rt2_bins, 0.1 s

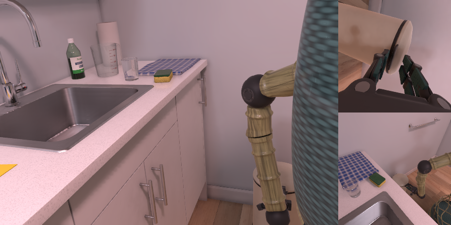R 598 -316 367, 67 -69 -26, 18 -18 97, 37. Camera -193 500 1209, 86 -36 -36, -41 -91 -9

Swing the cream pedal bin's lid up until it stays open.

0 131 126 130 128 128 128 170
